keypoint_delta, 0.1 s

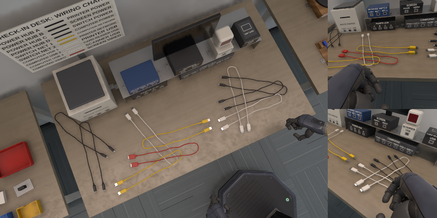R 553 1099 112, -37 88 -29, -61 0 79, 11, tips 17 28 105, 18 63 106, 6 44 73, -10 40 66, -21 39 59. L 243 1100 -175, 32 88 35, 74 0 -67, 11, tips 17 -28 105, 18 -63 106, 6 -43 73, -10 -40 65, -21 -39 59. Base. Camera 1996, 0 98 19, 100 0 0

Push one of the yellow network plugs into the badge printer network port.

R499501500504499496498499503t500498502i499504501m500500501r500499501l501500501 L500500500504500497497500503t500501501i499496501m500500502r500501501l501500501
